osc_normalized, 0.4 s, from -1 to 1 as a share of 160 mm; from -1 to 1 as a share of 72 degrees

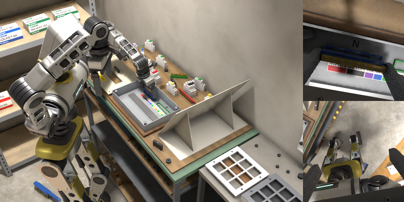R 298 -167 533, 0 0 -100, 0 -100 0, 110. L 333 379 56, 15 15 -98, 70 -72 0, 99. Base. Camera 664 -1083 1281, -16 74 -66, 98 19 -3

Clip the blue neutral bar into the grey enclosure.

[0.000, 0.000, 0.000, 0.000, 0.000, 0.000, -1.00, -0.001, 0.000, -0.083, -0.008, 0.005, 0.001, -0.62, 0.000, 0.000, 0.000]
